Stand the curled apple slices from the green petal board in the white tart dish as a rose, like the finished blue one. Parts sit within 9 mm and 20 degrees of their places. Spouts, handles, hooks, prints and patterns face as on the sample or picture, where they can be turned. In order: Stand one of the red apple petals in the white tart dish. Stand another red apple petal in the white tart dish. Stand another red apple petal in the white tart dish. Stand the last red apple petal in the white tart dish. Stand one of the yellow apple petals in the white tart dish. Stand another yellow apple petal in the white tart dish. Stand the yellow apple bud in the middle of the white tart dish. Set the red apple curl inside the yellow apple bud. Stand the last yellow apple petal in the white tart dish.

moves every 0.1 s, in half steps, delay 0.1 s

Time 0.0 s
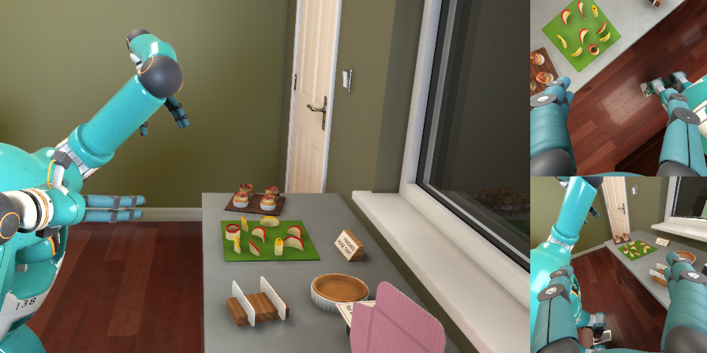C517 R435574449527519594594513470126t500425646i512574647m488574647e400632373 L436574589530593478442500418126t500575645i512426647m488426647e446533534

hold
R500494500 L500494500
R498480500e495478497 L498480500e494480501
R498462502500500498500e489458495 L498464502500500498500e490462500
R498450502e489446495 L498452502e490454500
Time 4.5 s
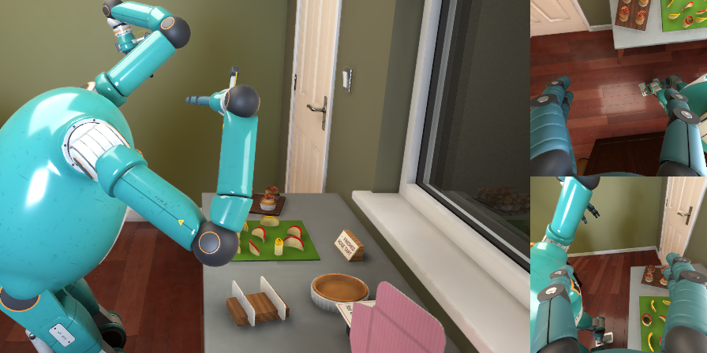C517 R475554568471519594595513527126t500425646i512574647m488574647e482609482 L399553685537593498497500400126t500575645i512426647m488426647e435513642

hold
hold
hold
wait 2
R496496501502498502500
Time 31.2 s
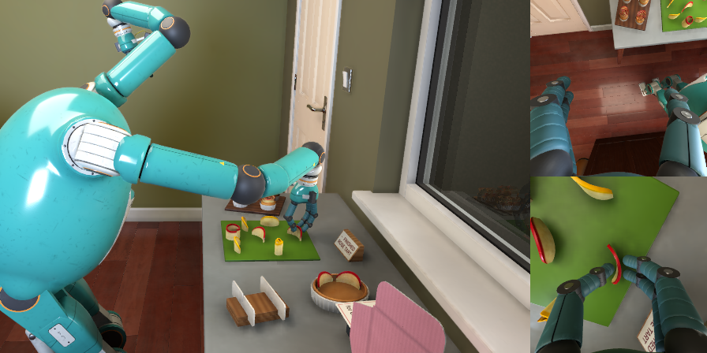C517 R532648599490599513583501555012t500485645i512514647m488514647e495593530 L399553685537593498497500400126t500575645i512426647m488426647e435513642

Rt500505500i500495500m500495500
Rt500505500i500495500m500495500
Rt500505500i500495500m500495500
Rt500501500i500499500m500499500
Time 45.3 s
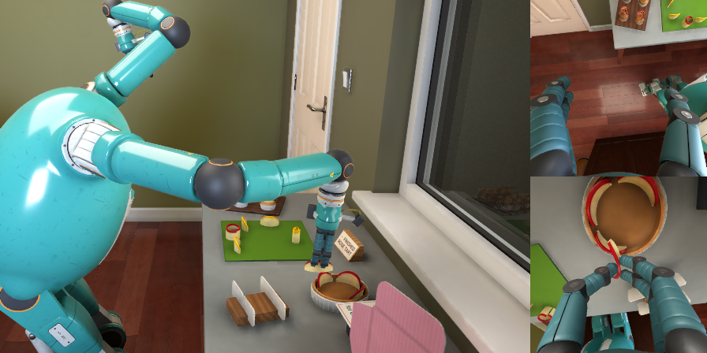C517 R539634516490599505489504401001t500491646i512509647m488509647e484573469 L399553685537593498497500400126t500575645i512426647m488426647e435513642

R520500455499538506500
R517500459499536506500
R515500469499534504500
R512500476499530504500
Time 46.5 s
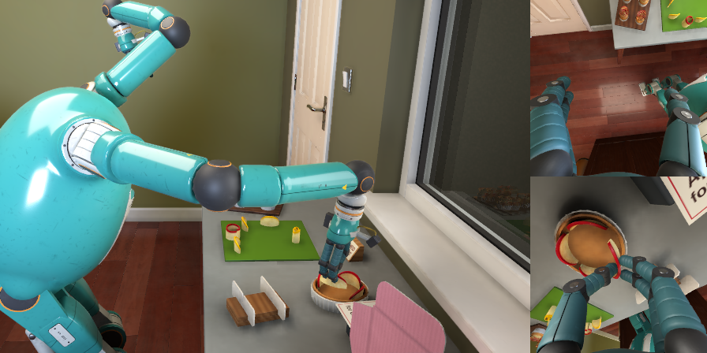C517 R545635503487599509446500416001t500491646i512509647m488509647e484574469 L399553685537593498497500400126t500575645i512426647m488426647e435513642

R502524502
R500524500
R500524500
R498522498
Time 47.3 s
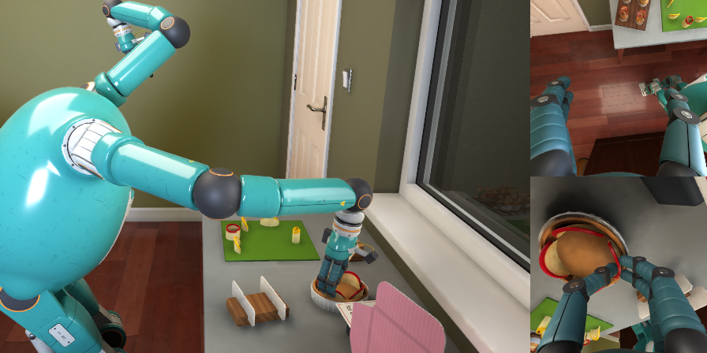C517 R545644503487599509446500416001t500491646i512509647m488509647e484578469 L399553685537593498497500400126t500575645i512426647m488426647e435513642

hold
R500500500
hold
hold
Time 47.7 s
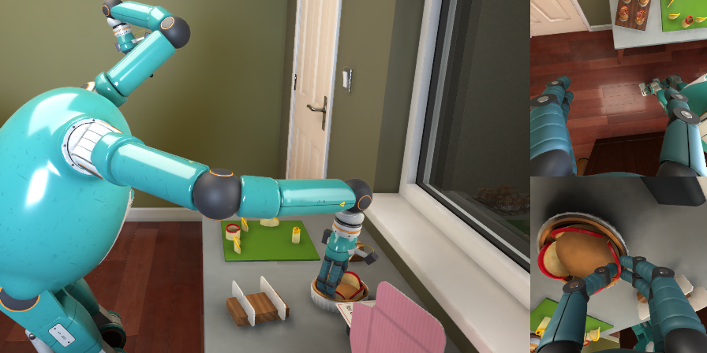C517 R545644503487599509446500416001t500491646i512509647m488509647e484578469 L399553685537593498497500400126t500575645i512426647m488426647e435513642

Rt500501500i500499500m500499500
R500502500t500499500i500501500m500501500
Rt500498500i500502500m500502500
Rt500497500i500503500m500503500
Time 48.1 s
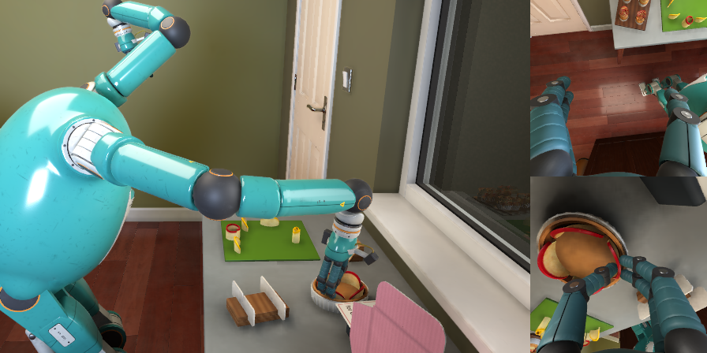C517 R545644503487599509446500416002t500490646i512509647m488509647e484578469 L399553685537593498497500400126t500575645i512426647m488426647e435513642

Ri500503500m500503500
Rt500498500i500501500m500502500
Rt500496500i500503500m500503500
R500492500t500495500i500505500m500505500
R500482502500498500500m500504500
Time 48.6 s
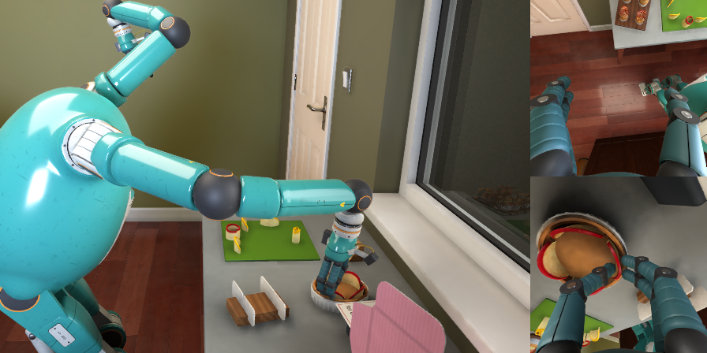C517 R545644503487599509446500416008t500487646i512512647m488512647e484578469 L399553685537593498497500400126t500575645i512426647m488426647e435513642

R496470507502490498500i500503500e502480498
R490468516504480499500
R483478529507470497500
R479492540509464498500
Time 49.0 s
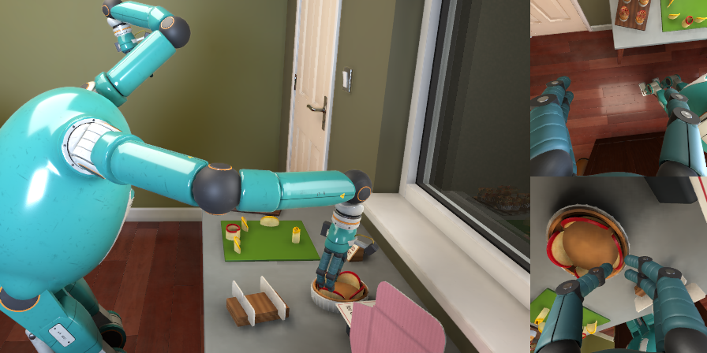C517 R544639505487599509453502412016t500483646i512516647m488516647e484575469 L399553685537593499497500400126t500575645i512426647m488426647e435513642

R475498548509464498500
R474500554509464496500
R473500556509464496500
R471498555509464496500
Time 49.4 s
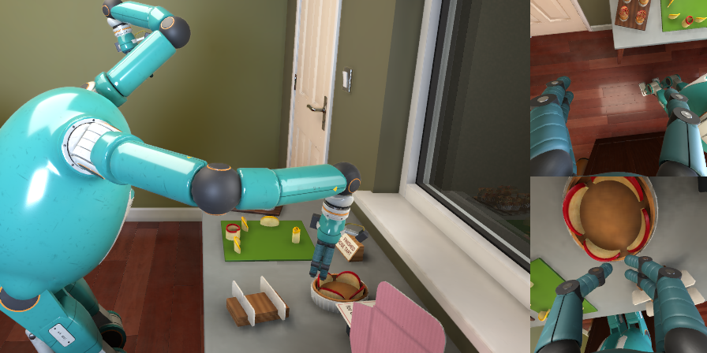C517 R539638515487598512478509403016t500483646i512516647m488516647e483575468 L399553685537593498497500400126t500575645i512426647m488426647e435513642

R471500555511464496500
R472500553511464496500
R472500553509464496500
R474500554510466494500
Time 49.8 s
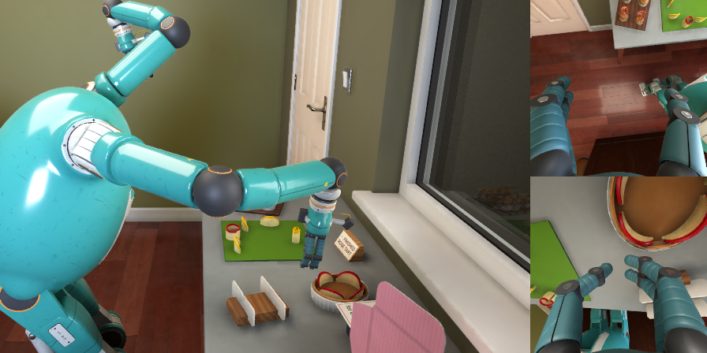C517 R532638527486598516506517402016t500483646i512516647m488516647e484577469 L399553685537593498497500400126t500575645i512426647m488426647e435513642

R474500554510466494500
R472500553510464494500e509504514
R472500553510464494500e509504514
R471500555510464494500e511508517
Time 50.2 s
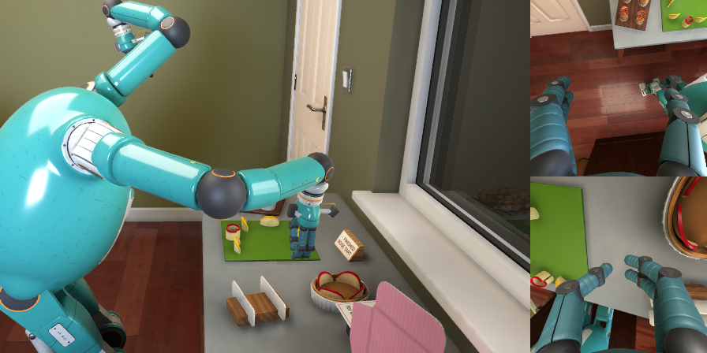C517 R526638539486597519533523408016t500483646i512516647m488516647e485578472 L399553685537593499497500400126t500575645i512426647m488426647e435513642

R471500555510464494500
R474498554510466494500
R474500554510466492500
R472500553510464492500
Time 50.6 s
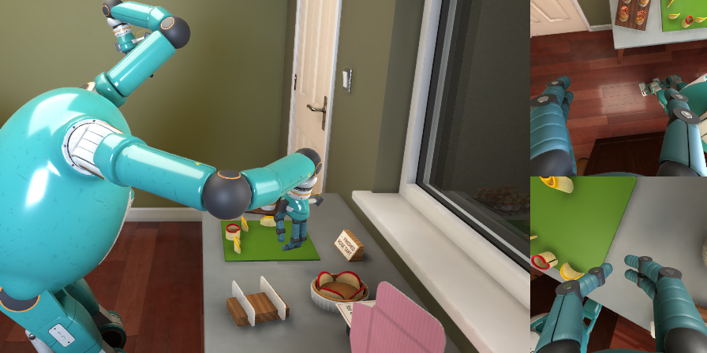C517 R520637551485596522558527423016t500483646i512516647m488516647e488581476 L399553685537593499497500400126t500575645i512426647m488426647e435513642

R471500555510464492500
R471500555510466492500
R472500553510466492500
R472500553510466492500
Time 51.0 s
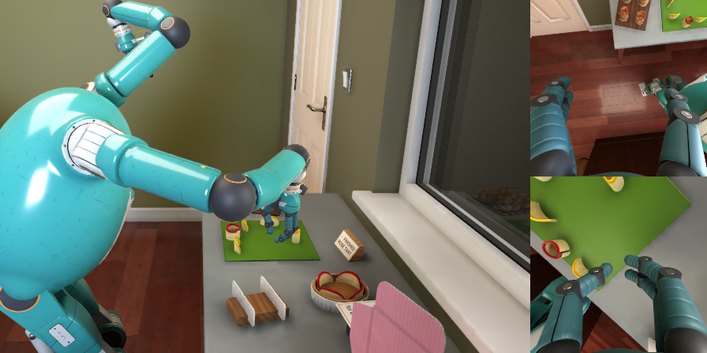C517 R513637563484596525578528443016t500483646i512516647m488516647e490584481 L399553685537593499497500400126t500575645i512426647m488426647e435513642

R472500553510464490500
R472500553510464490500
R472500553510466490500
R473500556510466490500
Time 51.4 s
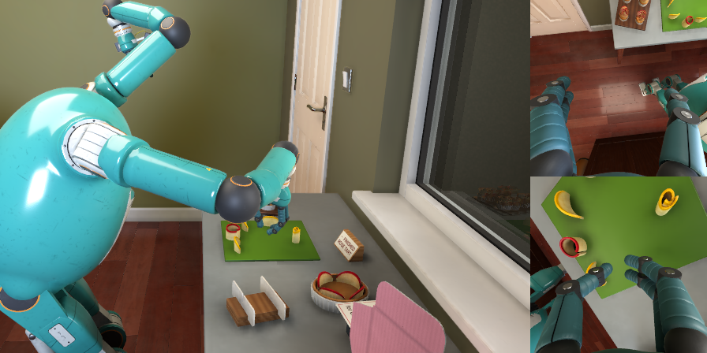C517 R507637575484595528592525469016t500483646i512516647m488516647e493587488 L399553685537593499497500400126t500575645i512426647m488426647e435513642

R471500555510466490500e510504537
R471500555508466490500
R472500553509466488500
R472500553511466488500
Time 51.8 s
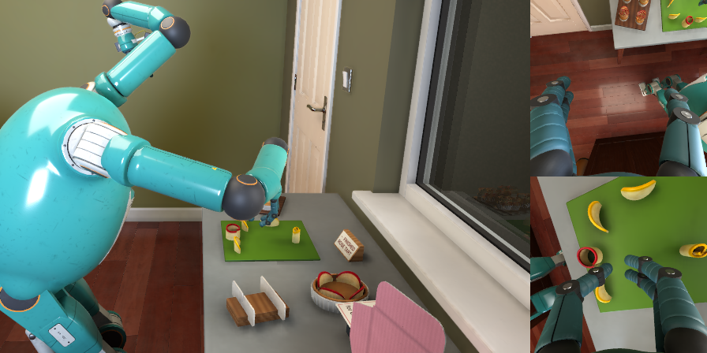C517 R501637587483594531598519496016t500483646i512516647m488516647e495589496 L399553685537593499497500400126t500575645i512426647m488426647e435513642

R472500553511466488500
R474500552510466490500
R475500548510466490500
R479500540511468488500
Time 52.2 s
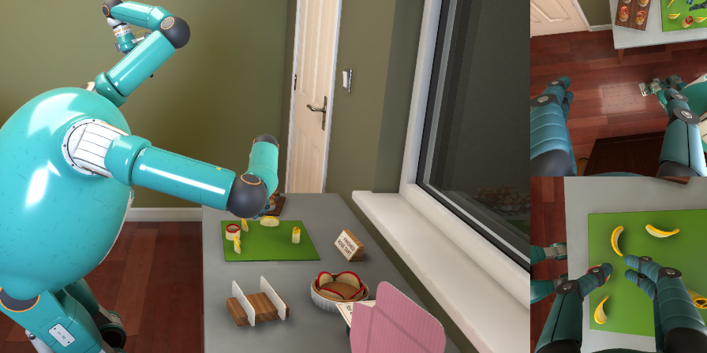C517 R495637599483592534597510523016t500483646i512516647m488516647e496591505 L399553685537593499497500400126t500575645i512426647m488426647e435513642

R485500529508474490500
R492498517506482493500
R496500507
R500500502500498498500
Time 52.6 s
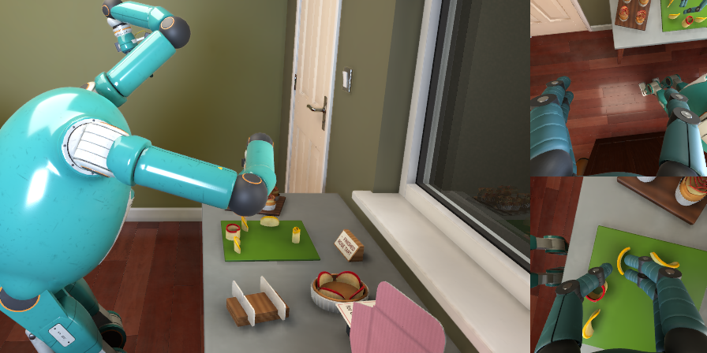C517 R491637606482591537591501542016t500483646i512516647m488516647e496592510 L399553685537593499497500400126t500575645i512426647m488426647e435513642

hold
hold
R500508498
R500516498500498502500
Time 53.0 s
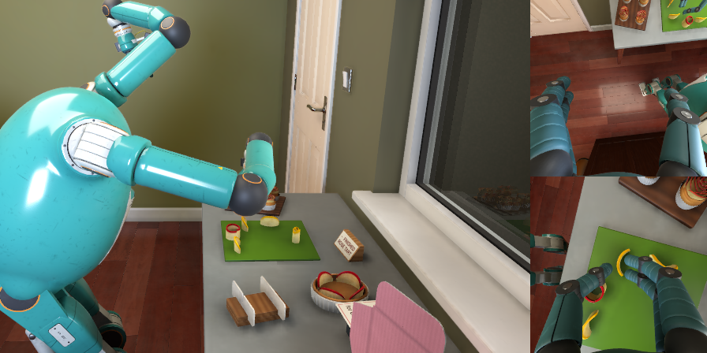C517 R491637606483591537590500543016t500483646i512516647m488516647e496592511 L399553685537593498497500400126t500575645i512426647m488426647e435513642

R500522498
R500522500
R500522500
R500522500
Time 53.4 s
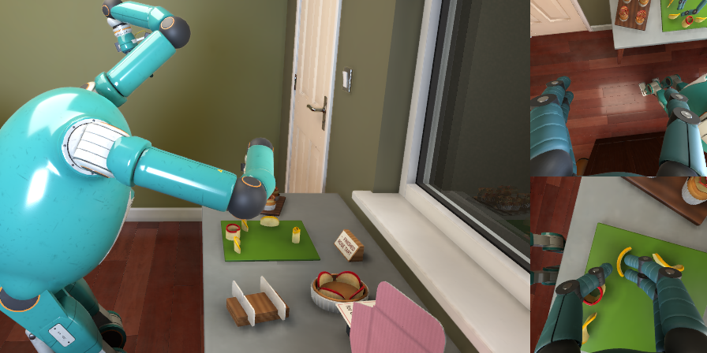C517 R491641606482591536590501544016t500483646i512516647m488516647e495594511 L399553685537593498497500400126t500575645i512426647m488426647e435513642

R500520500
R500518500
R500512500
R500508500
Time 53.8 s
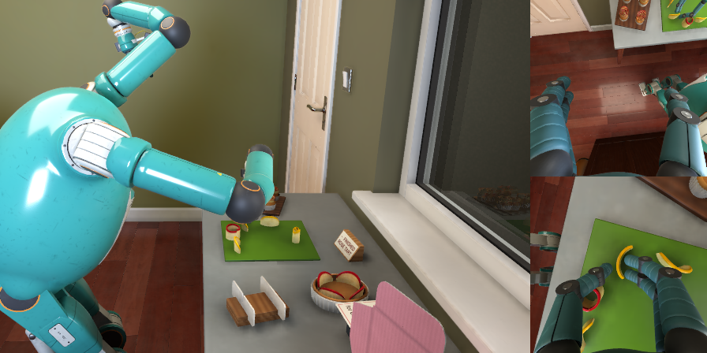C517 R491646606482591536590501544016t500483646i512516647m488516647e495597510 L399553685537593498497500400126t500575645i512426647m488426647e435513642

hold
hold
hold
Rt500506500i500494500m500494500
hold
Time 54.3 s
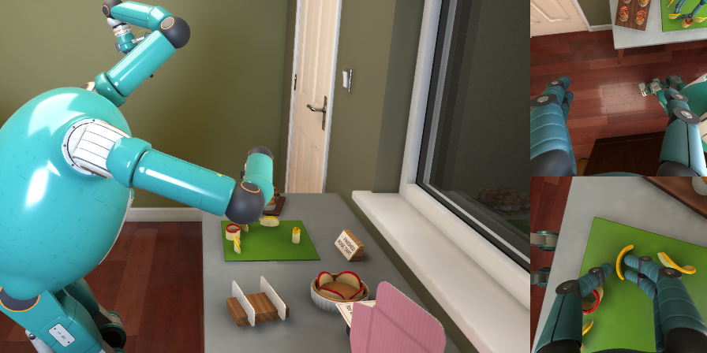C517 R491647606482591536590501544016t500483646i512516647m488516647e495597510 L399553685537593498497500400126t500575645i512426647m488426647e435513642

Rt500506500
Rt500506500i500494500m500494500
Rt500506500i500494500m500494500
Rt500502500i500494500m500494500
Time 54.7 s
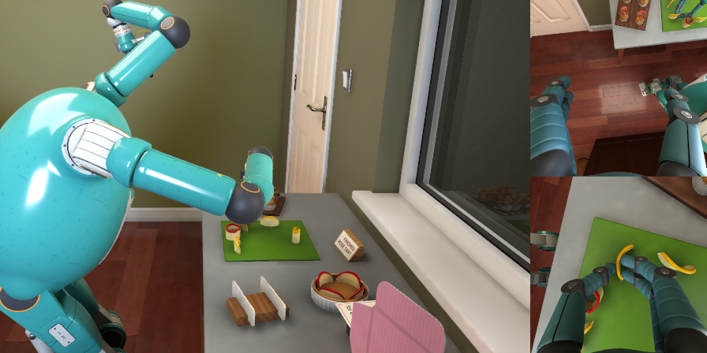C517 R491647606482591536590501544004t500489646i512510647m488510647e495597510 L399553685537593498497500400126t500575645i512426647m488426647e435513642

Rt500502499i500499499m500499499
hold
hold
hold
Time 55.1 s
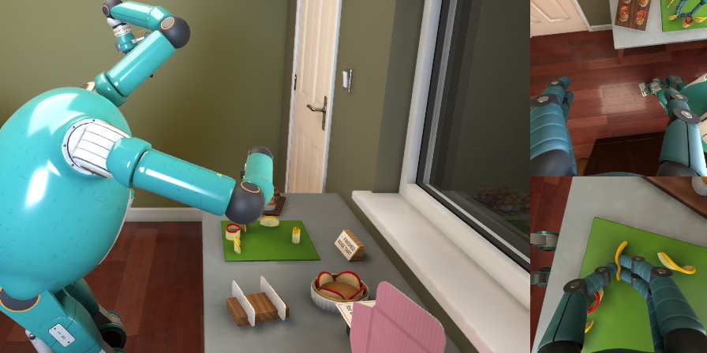C517 R491647606482591536590501544000t500491646i512508647m488508647e495597510 L399553685537593498497500400126t500575645i512426647m488426647e435513642

hold
R500492500
R500480500
R500462500500502500500
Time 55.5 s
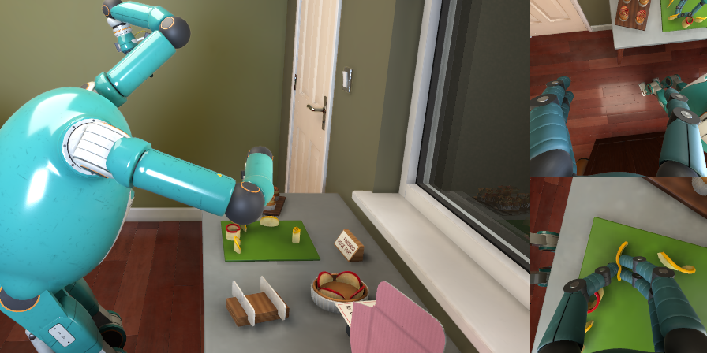C517 R491646606482591536590501544000t500491646i512509647m488509647e495597510 L399553685537593498497500400126t500575645i512426647m488426647e435513642

R500450498500504500500
R507452489496512501500e510466494
R515466479491522502500
R524478466489530502500
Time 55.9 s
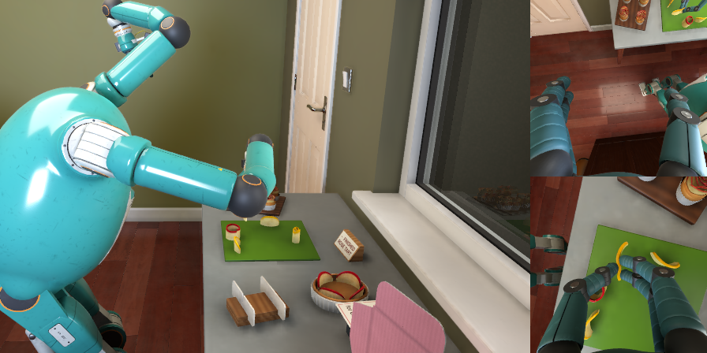C517 R492637605483592536592501540000t500491646i512509647m488509647e496592510 L399553685537593498497500400126t500575645i512426647m488426647e435513642

R530490456489534502500
R538496449490534500500
R541498446490534500500
R541498444492536500500
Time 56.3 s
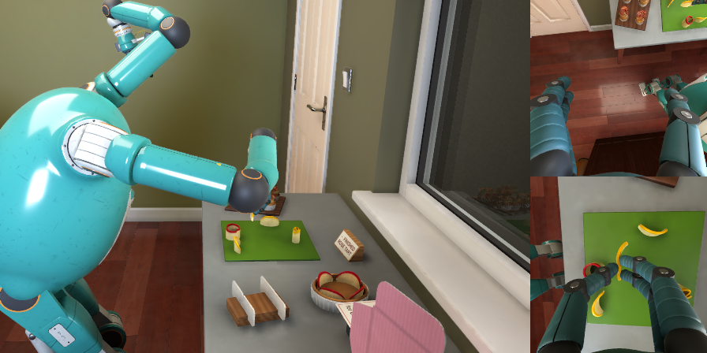C517 R498634596491594532599504516000t500491646i512509647m488509647e496588503 L399553685537593498497500400126t500575645i512426647m488426647e435513642

R539498443492536500500
R539498443492536500500
R541498444494536499500
R541498444494536499500
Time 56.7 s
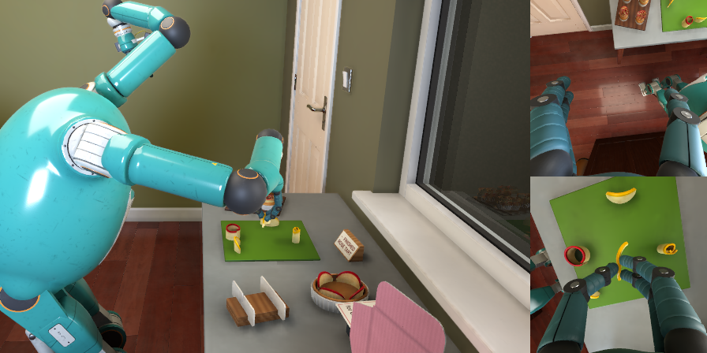C517 R508633583499596527599505488000t500491646i512509647m488509647e495585494 L399553685537593498497500400126t500575645i512426647m488426647e435513642

R539498445494536499500e490480463
R539498445495536497500
R541498446497536495500
R541498444497536495500
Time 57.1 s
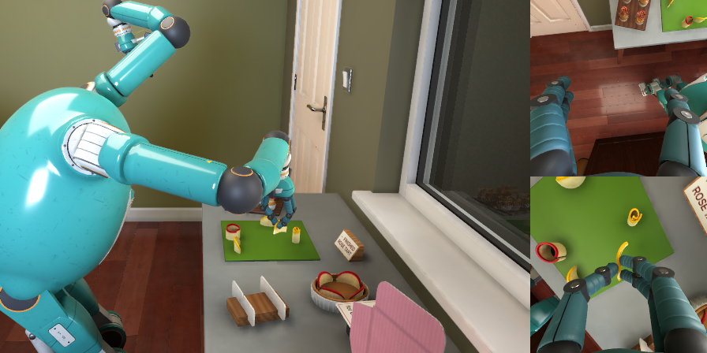C517 R517633571507597522592502461000t500491646i512509647m488509647e493581486 L399553685537593498497500400126t500575645i512426647m488426647e434513642

R539498443497536495500
R539498443499536496500
R541498444499536496500
R541498444501536496500
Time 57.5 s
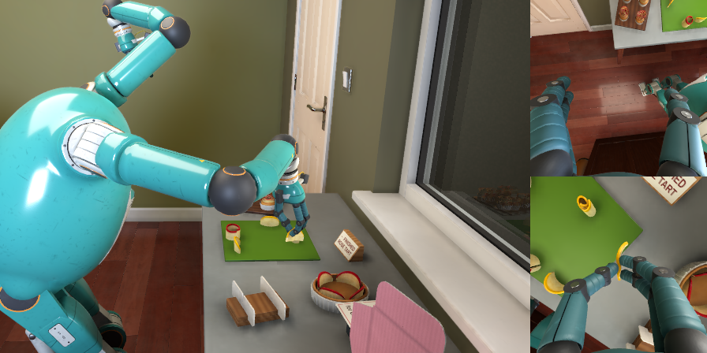C517 R526633558516597517578498437000t500491646i512509647m488509647e489579478 L399553685537593498497500400126t500575645i512426647m488426647e435513642

R539498445501536494500
R539498445502536492500
R539500443502536492500
R541498444504536493500e485484476
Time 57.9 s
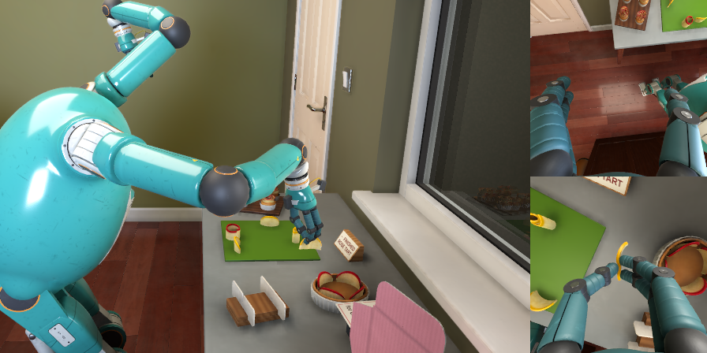C517 R535632546524596512557496418000t500491646i512509647m488509647e486577472 L399553685537593498497500400126t500575645i512426647m488426647e435513642

R541498444504536493500
R541496446504534491500
R539500445506534491500
R536498451506536491500
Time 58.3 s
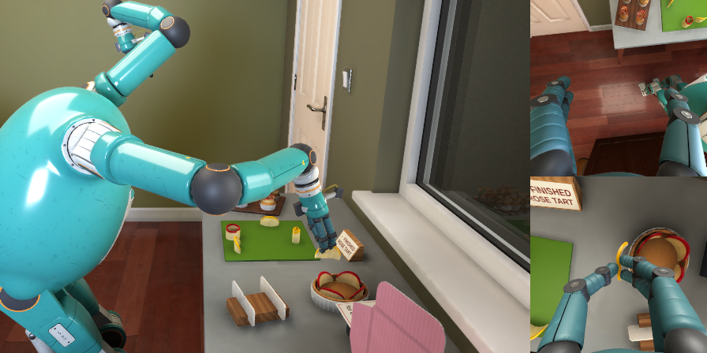C517 R544632533532594507533496406000t500491646i512509647m488509647e483575468 L399553685537593498497500400126t500575645i512426647m488426647e435513642

R530498459506534491500
R521498472506526491500
R512500482503518495500
R506500491501510496500
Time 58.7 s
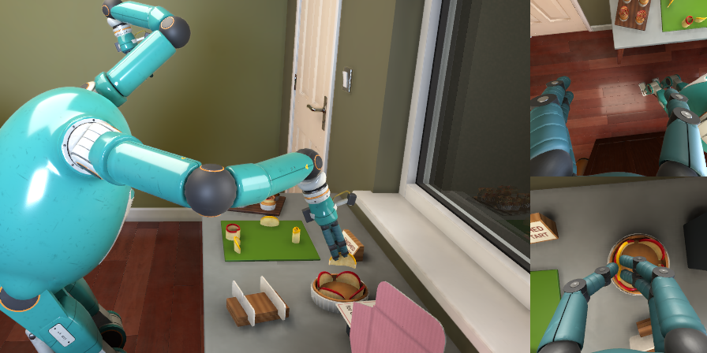C517 R551632524540592503509499400000t500491646i512509647m488509647e481574465 L399553685537593498497500400126t500575645i512426647m488426647e435513642

hold
R500500502500500500500
hold
R500500500
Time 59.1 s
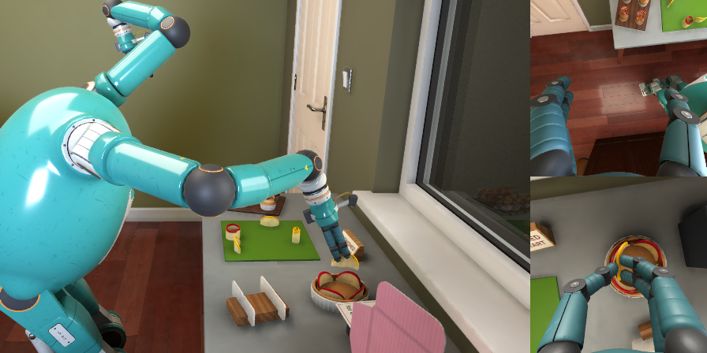C517 R552632523541591501504500400000t500491646i512509647m488509647e480575464 L399553685537593498497500400126t500575645i512426647m488426647e435513642

hold
R497504497502504500500
R493514494502512500500
R495522495500514502500
R498528500
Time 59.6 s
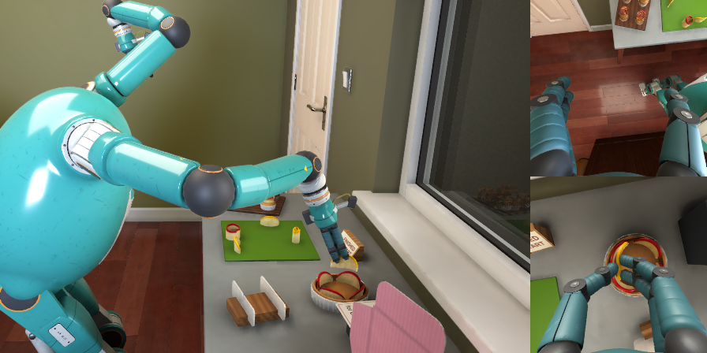C517 R551633522541591501500500400000t500491646i512509647m488509647e480575464 L399553685537593498497500400126t500575645i512426647m488426647e435513642

R500528500
R500528500
R500526502
R500524502
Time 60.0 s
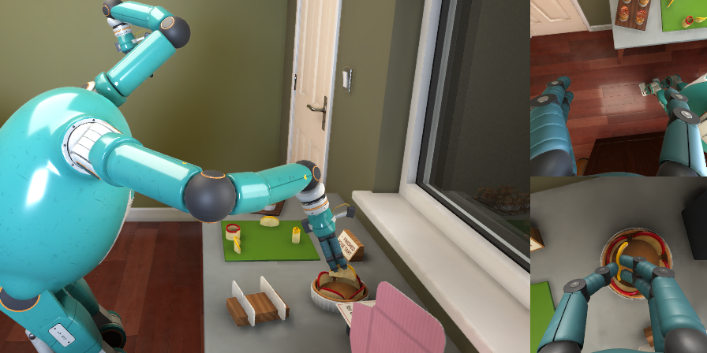C517 R551639522540592499497500400000t500491646i512509647m488509647e481578465 L399553685537593498497500400126t500575645i512426647m488426647e435513642

R502518502
R502512502
R502508502
hold
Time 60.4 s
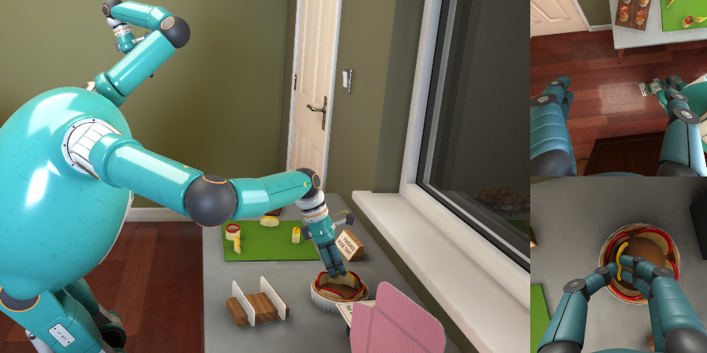C517 R551643522540592499497500400000t500491646i512509647m488509647e481580466 L399553685537593498497500400126t500575645i512426647m488426647e435513642

hold
hold
hold
Rt500499500i500499500m500499500
Rt500498500i500502500m500502500
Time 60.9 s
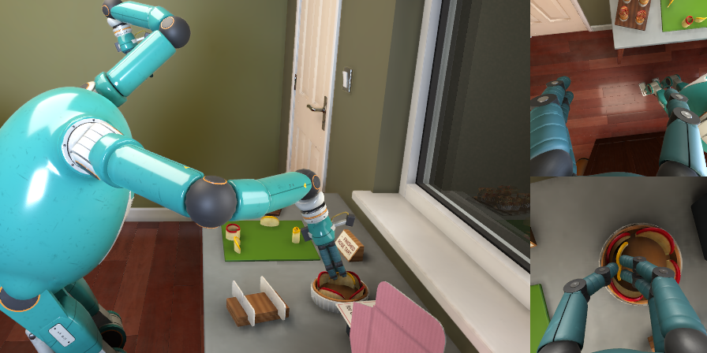C517 R551644523540592499497500400000t500491646i512509647m488509647e481580466 L399553685537593498497500400126t500575645i512426647m488426647e435513642

Rt500497500i500503500m500503500
R498492498t500496500i500505500m500505500
R498484498e499484496
R500476500t500497500i500502500m500502500
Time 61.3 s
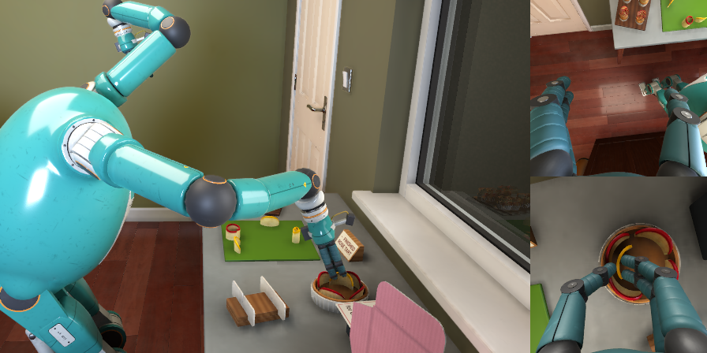C517 R551642522540592499497500400007t500488646i512512647m488512647e481580465 L399553685537593498497500400126t500575645i512426647m488426647e435513642

R500472500
R500480500
hold
hold
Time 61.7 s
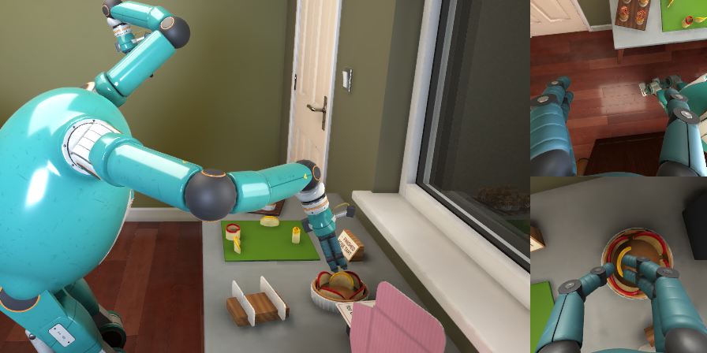C517 R551638522540592499497500400011t500485646i512514647m488513647e481577465 L399553685537593498497500400126t500575645i512426647m488426647e435513642

R499500504498494500500t500497500i500503500m500503500
R495500511494486501500
R489500520488476499500i500502500
R485502529484470500500
